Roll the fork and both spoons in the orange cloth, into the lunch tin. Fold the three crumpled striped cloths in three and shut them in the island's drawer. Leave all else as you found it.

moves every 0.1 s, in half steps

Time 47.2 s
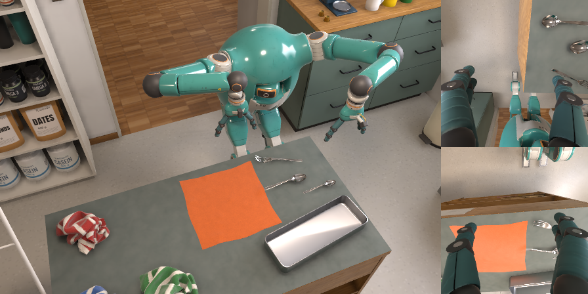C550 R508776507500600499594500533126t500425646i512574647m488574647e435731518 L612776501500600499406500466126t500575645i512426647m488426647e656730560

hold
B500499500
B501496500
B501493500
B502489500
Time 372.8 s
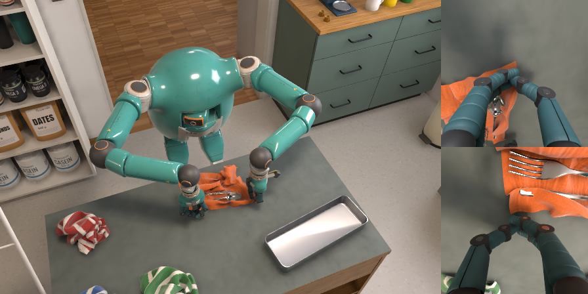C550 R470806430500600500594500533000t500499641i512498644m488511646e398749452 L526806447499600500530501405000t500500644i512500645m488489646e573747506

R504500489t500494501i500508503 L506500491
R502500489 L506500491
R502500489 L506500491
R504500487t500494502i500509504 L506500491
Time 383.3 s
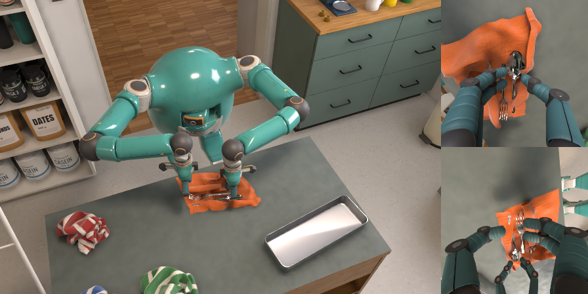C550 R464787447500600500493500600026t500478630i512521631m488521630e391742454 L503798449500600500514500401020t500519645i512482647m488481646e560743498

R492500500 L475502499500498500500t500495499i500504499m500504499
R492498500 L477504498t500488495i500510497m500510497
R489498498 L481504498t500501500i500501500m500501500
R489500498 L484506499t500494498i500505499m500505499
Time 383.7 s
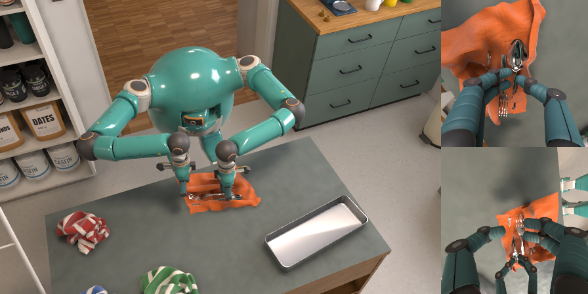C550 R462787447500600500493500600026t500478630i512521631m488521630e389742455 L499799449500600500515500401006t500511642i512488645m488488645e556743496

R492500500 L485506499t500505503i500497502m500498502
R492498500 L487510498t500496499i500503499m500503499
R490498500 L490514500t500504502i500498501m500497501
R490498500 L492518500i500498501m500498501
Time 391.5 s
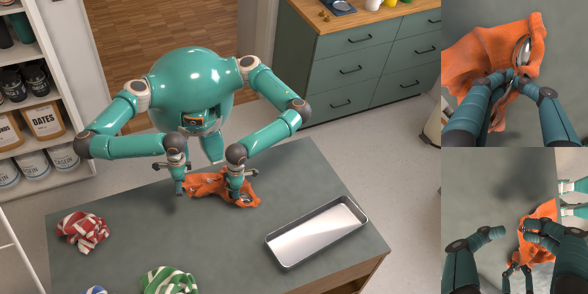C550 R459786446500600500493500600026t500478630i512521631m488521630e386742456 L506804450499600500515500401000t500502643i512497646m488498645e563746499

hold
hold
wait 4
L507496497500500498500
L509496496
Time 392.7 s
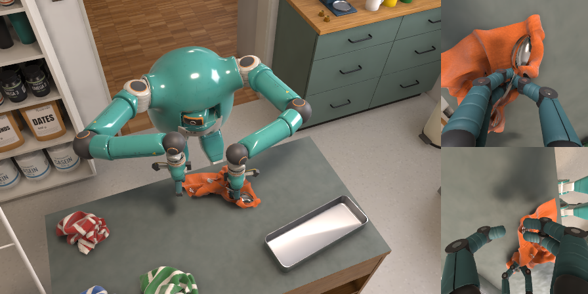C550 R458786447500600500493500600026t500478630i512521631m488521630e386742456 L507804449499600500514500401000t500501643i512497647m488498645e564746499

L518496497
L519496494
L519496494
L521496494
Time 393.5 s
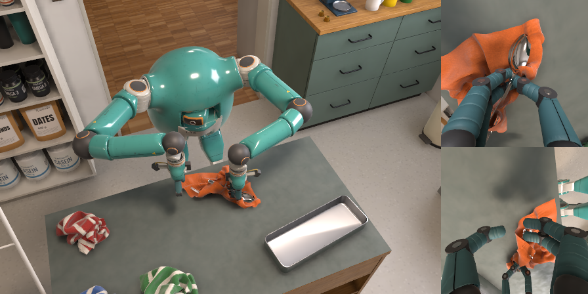C550 R458786447500600500493500600026t500478630i512521631m488521630e386742456 L508804450499600500515500401000t500500643i512496647m488498645e564747500

hold
L512498498500500500500
hold
hold
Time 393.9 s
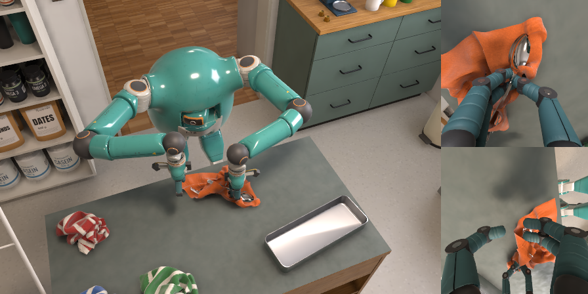C550 R458786447500600500493500600026t500478630i512521631m488521630e386742456 L507804450499600500514501401000t500500643i512496647m488498645e564747500

L509498496
hold
hold
hold
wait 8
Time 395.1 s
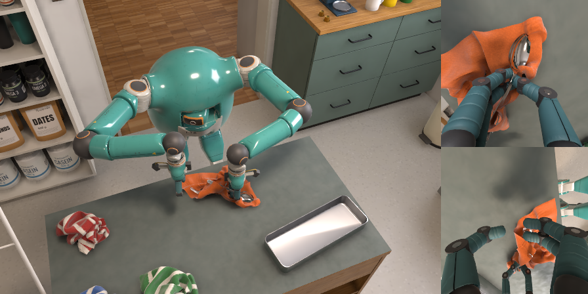C550 R458786447500600500493500600026t500478630i512521631m488521630e386742456 L507804450499600500514501401000t500500643i512496647m488498645e564747499

L499496496499498496500
L491494498
L488494500
L487496505
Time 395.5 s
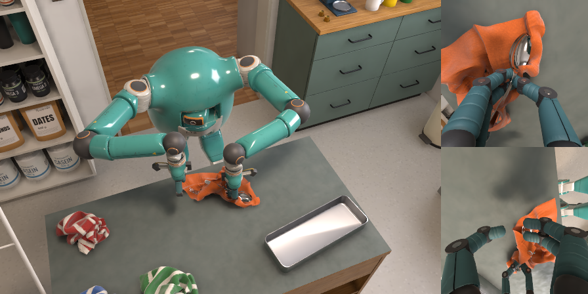C550 R459786446500600500493500600026t500478630i512521631m488521630e386742456 L505803450500600500515500401000t500500643i512497646m488498645e562746498

L487496507
L489496508502500500500
L492494510511500502500
L494494509517500505500
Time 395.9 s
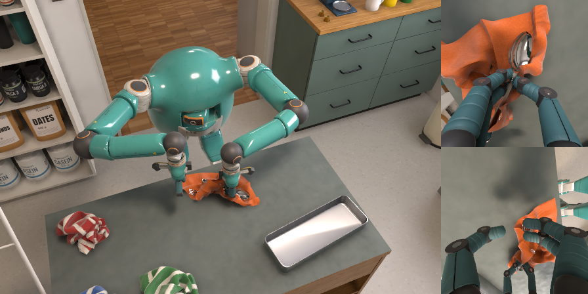C550 R459786447500600500493500600026t500478630i512521631m488521630e386742456 L503802452499600505515505401000t500500643i512498646m488499645e560746498

L494494511520500506500
L494496511520500508500
L494494513520500506500
L492494514520500506500
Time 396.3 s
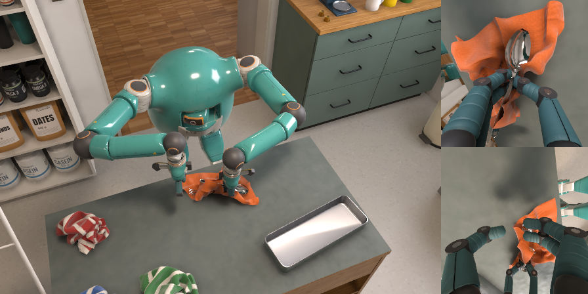C550 R459786446500600500493500600026t500478630i512521631m488521630e386742456 L501801455494598520515521403000t500500643i512498646m488499645e558747496

L492494514520498506500
L495494515520498506500
L495494517518500507500
L495496517518500507500
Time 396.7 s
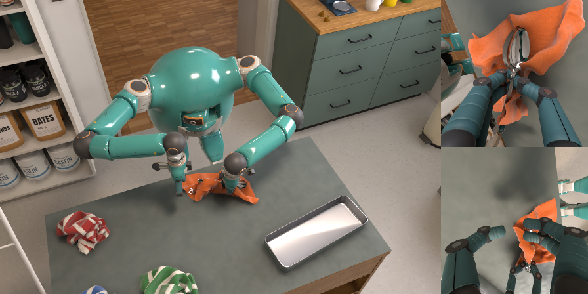C550 R459786446500600500493500600026t500478630i512521631m488521630e386742456 L500800459489594533514535407000t500500643i512498646m488499645e556749495

L497496517518500507500
L498494519518500507500
L500496520518500507500e500498500
L500498520518500507500e498490498
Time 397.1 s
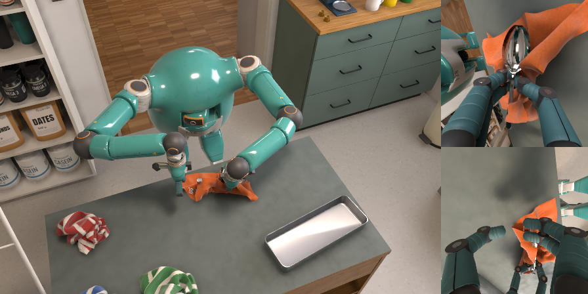C550 R459786446500600500493500600026t500478630i512521631m488521630e386742456 L499799463484588546511548413000t500500643i512498646m488499645e555751495

L502496522517500505500t500486491
L502496522517500505500
L503496514511500504500
hold
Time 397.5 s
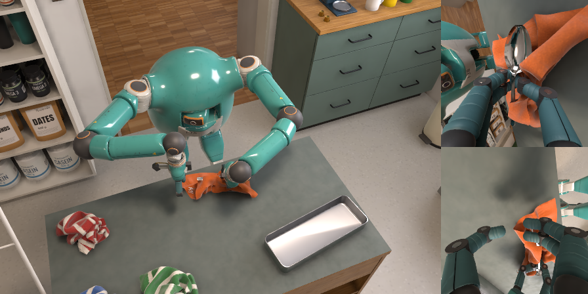C550 R459786446500600500493500600026t500478630i512521631m488521630e386742456 L499798467481582554510556418000t500501643i512499646m488499645e556751495

hold
hold
hold
hold
R489500498502500498500 L498496498497502494500
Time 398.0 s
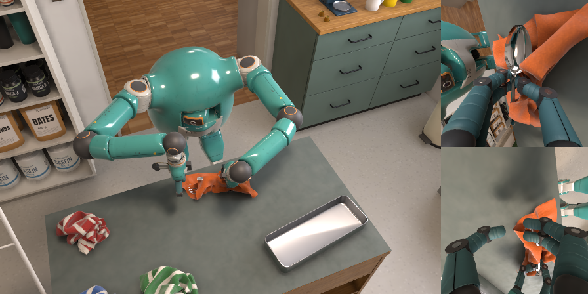C550 R459786446500600500493500600026t500478630i512521631m488521630e386742456 L499798467481582554510556418000t500501643i512499646m488499645e556751495

R478502494501500494500 L495492495494504489500e483472495
R474502493502500491500 L491490496493504487500e481464498
R474502493502500491500 L491490496493504487500e476468494
R476502492503500493500 L493492495493506487500
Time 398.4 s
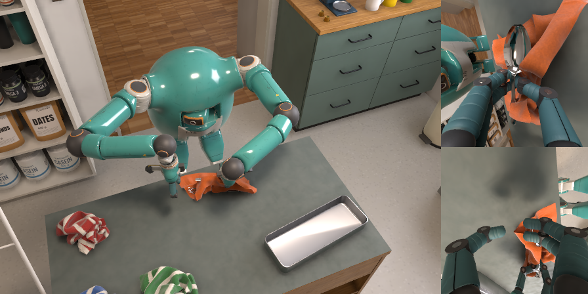C550 R454787445505600502493498600026t500478630i512521631m488521630e379743459 L498797466490585551512552415000t500501643i512499646m488499645e551745494

R476502492503500493500 L495490495493506487500
R476502492503500493500 L493490495493504487500
R474502493501500494500 L491490496493504487500e475474497
R474502493501500494500 L493490495493506487500e476468501
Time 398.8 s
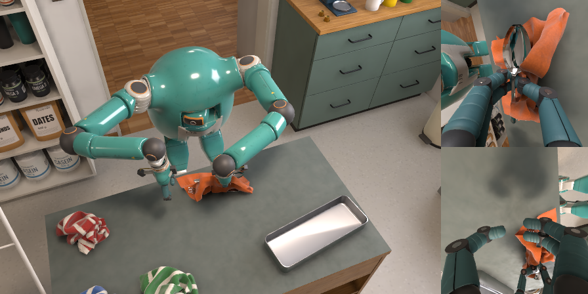C550 R448787443510599504493497600026t500478630i512521631m488521630e372743462 L496796465501588547514547413000t500501643i512499646m488499645e546741493

R474500493502500491500 L493488495493506487500e471470497
R476502492502500491500 L491490496493504487500e473476499
R476502492503500493500 L491488496494504489500e476476501
R476502492503500493500 L493488495494504489500e476474501
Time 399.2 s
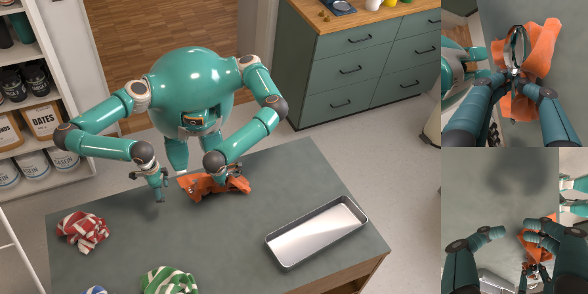C550 R443788441516599506492496600026t500478630i512521631m488521630e366743466 L495793463511590543514541410000t500501643i512499646m488499645e540735492

R474504493503500493500 L493492495493506487500e470474502
R476500492502500491500 L493490495493506487500
R474502493502500491500 L491490496493504487500
R476502492501500494500 L491492496493504487500
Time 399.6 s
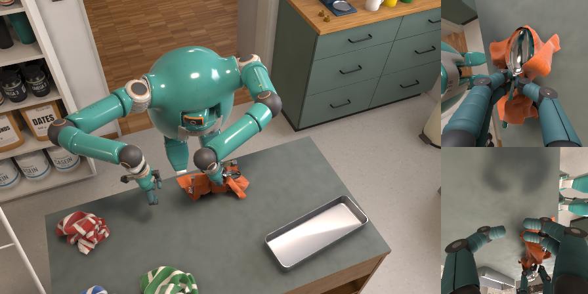C550 R438788440522597508492494599026t500478630i512521631m488521630e360743471 L493792462521590538515536408000t500501643i512499646m488499645e534731492

R478502494501500494500 L493490495494504489500e470480502
R485500495 L496492499497504493500
R494500499
hold
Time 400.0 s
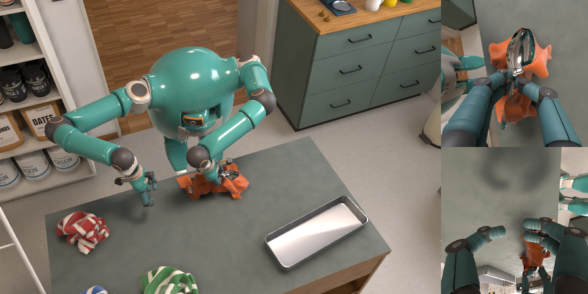C550 R434788439524597508492494599026t500478630i512521631m488521630e357743473 L492791462528589535514532406000t500501643i512499646m488499645e530729493

L502498500
hold
hold
hold
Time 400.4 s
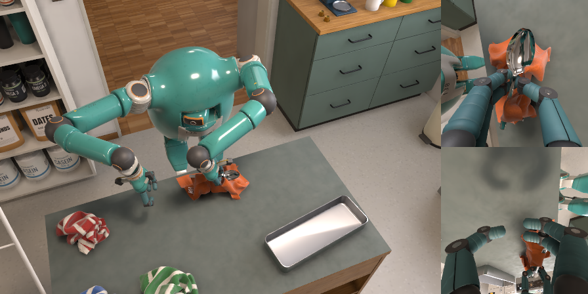C550 R435789439524597508492494599026t500478630i512521631m488521630e357743473 L492791462528589535514532406000t500501643i512499646m488499645e530729493

hold
hold
hold
L500496500
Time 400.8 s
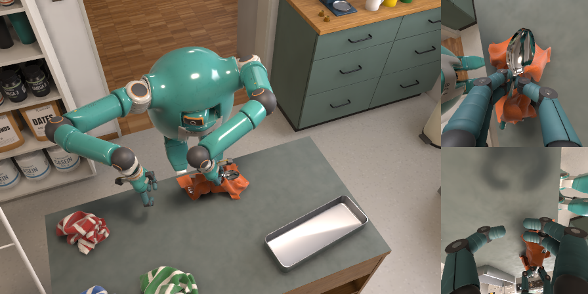C550 R435789439524597508492494599026t500478630i512521631m488521630e357743473 L492791462527589535514532406000t500501643i512499646m488499645e530729493

L502494502
L502492502
L502490502
L502490502
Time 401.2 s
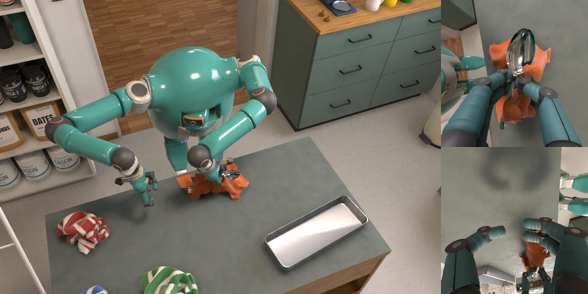C550 R435789439524597508492494599026t500478630i512521631m488521630e357743473 L493790462527589535514532406000t500501643i512499646m488499645e530728493

L502490502e499488504
L504488501e500480508
L505486503e499482506
L503486504e499484506
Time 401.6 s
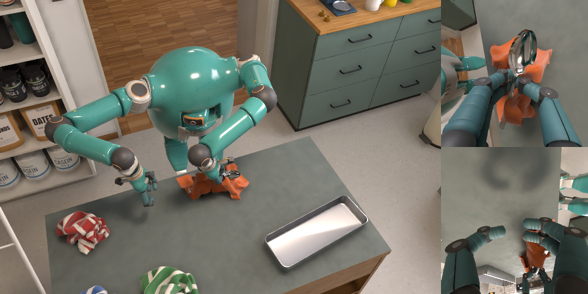C550 R435788439524597508492494599026t500478630i512521631m488521630e357743473 L493789462527590535514532406000t500502643i512499646m488499645e530726494

L505486503
L504482501
L505484503
L505482503
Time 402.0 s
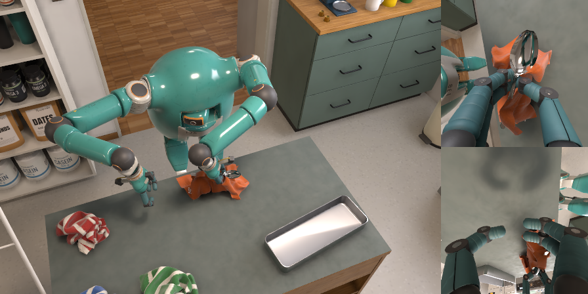C550 R435789439524597508492494599026t500478630i512521631m488521630e357743473 L494789462527589535514533407000t500503643i512499646m488499645e531725494

L498498500
hold
hold
hold
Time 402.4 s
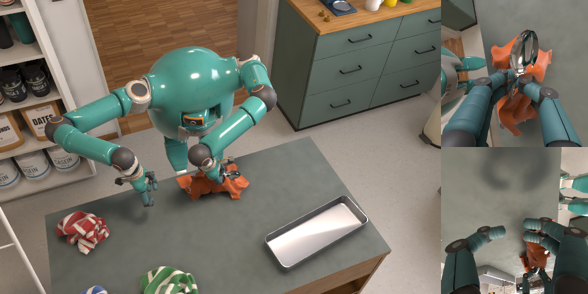C550 R435789439524597508492494599026t500478630i512521631m488521630e357743473 L493790462528589535514533407000t500503643i512499646m488499645e530725494

hold
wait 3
R502498502498500502500 L498496498496498501500
R505498503499500504500 L497502496494498503500
R507500503499500506500 L497506494494500503500
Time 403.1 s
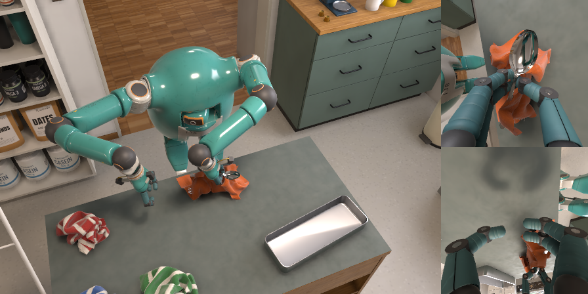C550 R435788439522597508492494599026t500478630i512521631m488521630e359743472 L493790462526591533515531406000t500502643i512499646m488499645e530725494

R505500503499500506500 L498510492494498503500
R505500503497500507500 L500510488491498504500
R507500503497500507500 L501508485487496507500
R509498502497500507500 L503508483487494509500
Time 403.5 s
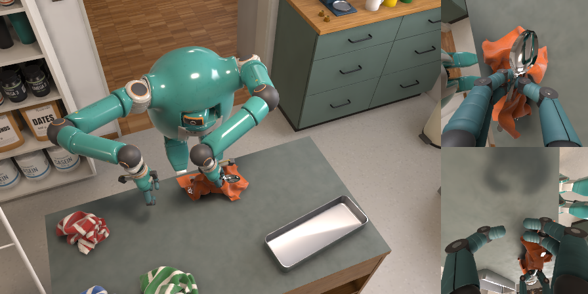C550 R436789439518598506492495600026t500478630i512521631m488521630e360743470 L493792459523593528515525404000t500501643i512499646m488499645e532725494

R511498502498500509500 L506508478487494509500
R511498504498500509500 L507508474485496509500
R509498504497500507500 L509508472484496511500
R509498504497500507500 L508508470484494511500
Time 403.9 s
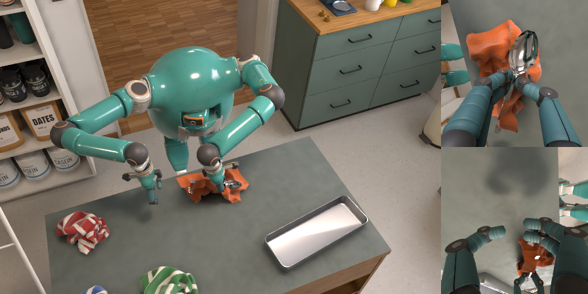C550 R438788440512599504492497600026t500478630i512521631m488521630e364743468 L494794454515597519518516403000t500501643i512499646m488499645e537725495

R511498504498500509500 L509510472485494509500
R511498502498500509500 L507514474487494509500
R509498502497500507500 L507516474487494509500
R507500503497500507500 L507516474487496509500
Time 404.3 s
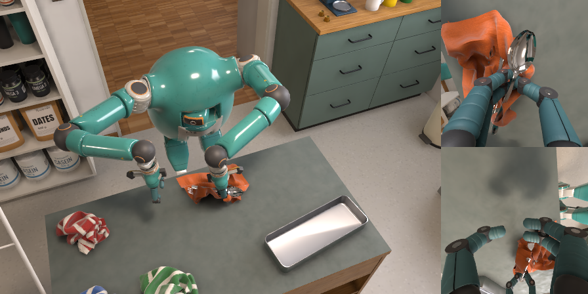C550 R440788441506600502493498600026t500478630i512521631m488521630e367743465 L496797447508599509521508403000t500501643i512499646m488499645e542727495

R509500504497500507500 L505518475487496509500
R509498502498500509500 L504522479489494508500
R506498501497500507500 L504522481489494508500
R506500501499500504500 L503518485491496506500
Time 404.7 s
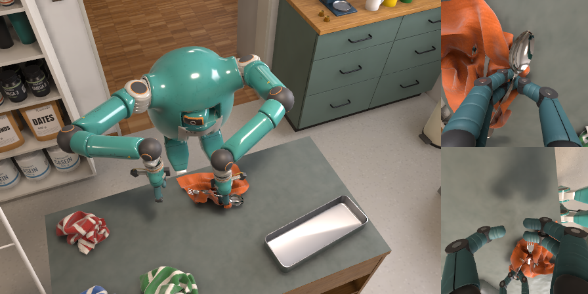C550 R442788441501600500493500600026t500478630i512521631m488521630e371743463 L497802442501600501525501403000t500501643i512499646m488499645e546729496

R504500501 L502516487
R502500502 L500516490498498502500
L501514494
L501508496500498500500
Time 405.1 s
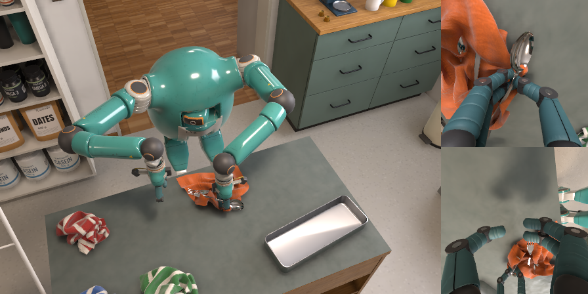C550 R442788442500600500493500600026t500478630i512521631m488521630e371743462 L497806440500600499526499404000t500501642i512499646m488499645e546732495

hold
hold
Lt500486492
hold
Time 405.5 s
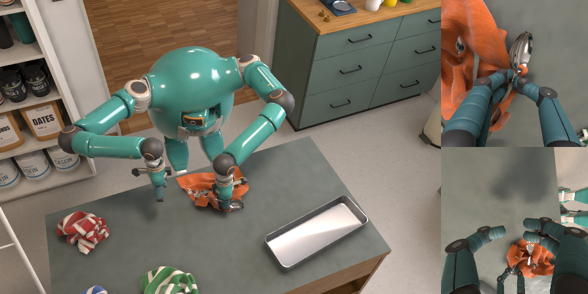C550 R442788442500600500493500600026t500478630i512521631m488521630e371743462 L497806440500600499527499404000t500500642i512499646m488500645e546732495

hold
hold
hold
hold
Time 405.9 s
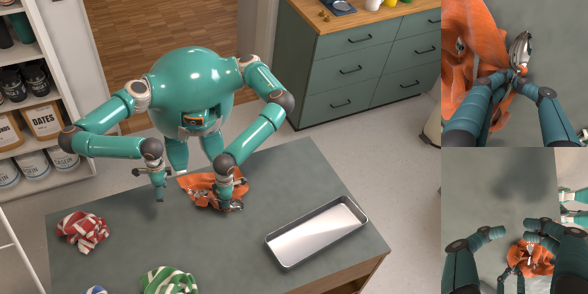C550 R442788442500600500493500600026t500478630i512521631m488521630e371743462 L497806440500600499527499404000t500499642i512498646m488500645e546732495

L500502502
L499504506
L497506507
L497504507
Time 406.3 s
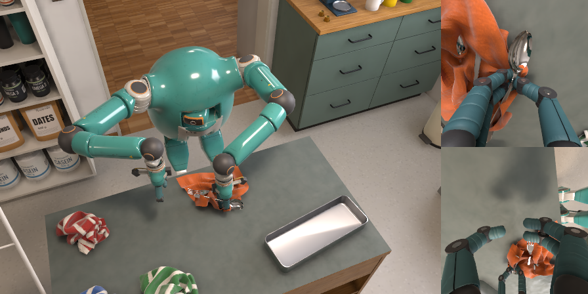C550 R442788442500600500493500600026t500478630i512521631m488521630e371743462 L497807441500600499527499404000t500499642i512499646m488501644e546732495

L497504505
hold
hold
hold
Lt500490494i500511494m500508496
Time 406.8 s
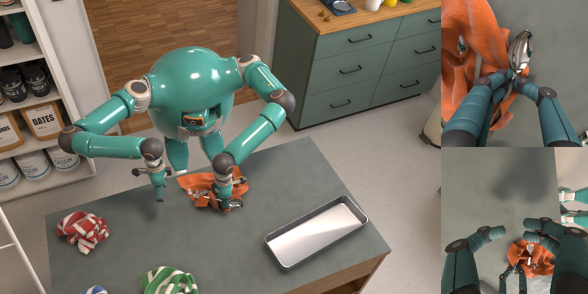C550 R442788442500600500493500600026t500478630i512521631m488521630e371743462 L496807441500600499527499404000t500499642i512499646m488501644e546732495

Lt500506500i500496499m500493500
Lt500523503i500482501m500477502
Lt500528503i500475501
Lt500526504i500476501m500478503
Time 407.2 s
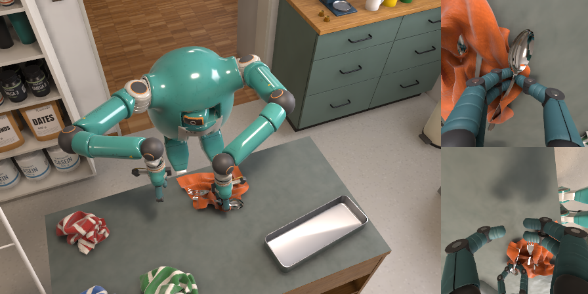C550 R442788442500600500493500600026t500478630i512521631m488521630e371743462 L496807441500600499527499404012t500515644i512486646m488486646e546732495

Lt500518502i500481500m500486501
Lt500512501i500490500
Lt500503500i500498500
Lt500498500
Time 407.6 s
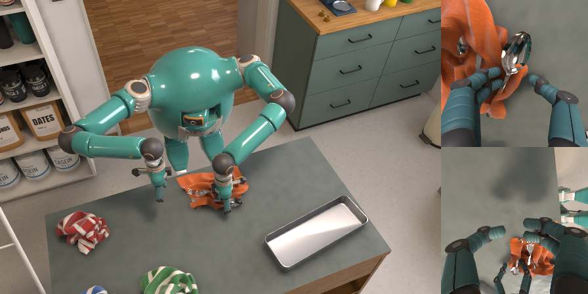C550 R442788442500600500493500600026t500478630i512521631m488521630e371743462 L496807441500600499527499404045t500533646i512469646m488472647e546732495

Li500502500
hold
hold
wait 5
L500500502
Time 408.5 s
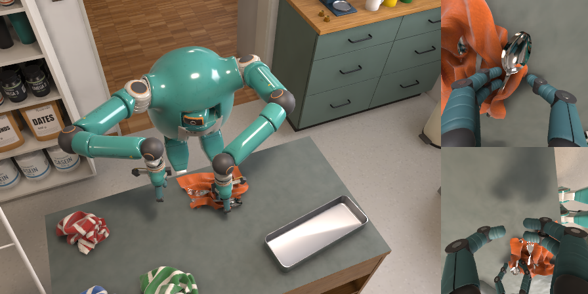C550 R442788442500600500493500600026t500478630i512521631m488521630e371743462 L496807441500600499527499404041t500529646i512471646m488472647e546732495

hold
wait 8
L500498500
L502490500
L502482500
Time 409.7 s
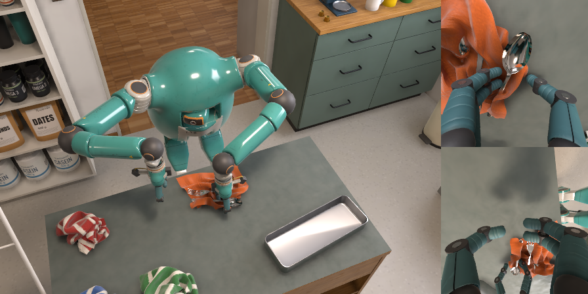C550 R442788442500600500493500600026t500478630i512521631m488521630e371743462 L496806442500600499527499404041t500529646i512471646m488472647e547731495

L502476500
L502474502
L503472506
L507474513
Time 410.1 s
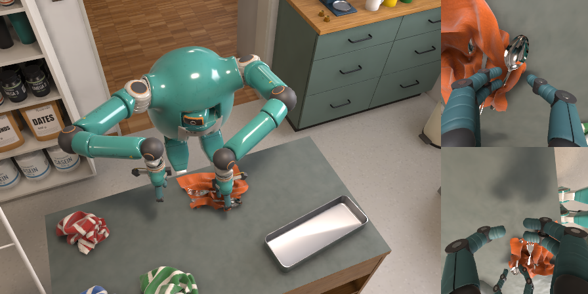C550 R442788442500600500493500600026t500478630i512521631m488521630e371743462 L497800443500600499527499404041t500529646i512471646m488472647e548727497

L511472524502500500500
L513472536
L517470548e532464528
L519468557
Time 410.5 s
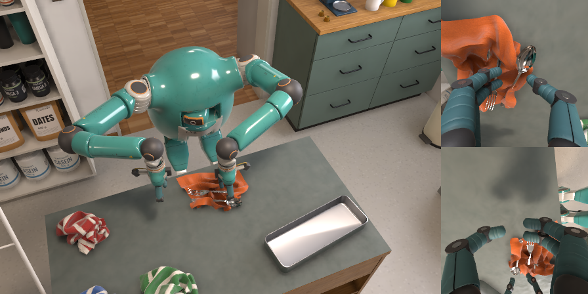C550 R442788441500600500493500600026t500478630i512521631m488521630e371743462 L500795450500600500527500404041t500529646i512471646m488472647e553723501

L515474548
L508488521
L503498504
hold
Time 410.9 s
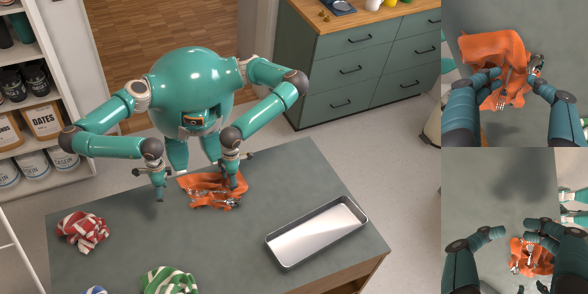C550 R442788442500600500493500600026t500478630i512521631m488521630e371743462 L502791456500600500527500404041t500529646i512471646m488472647e557719505

hold
L472510503502508500500t500495500i500508500m500505500
L445522509502516500500i500510500
L439526510500518500500t500495500i500504500m500505500
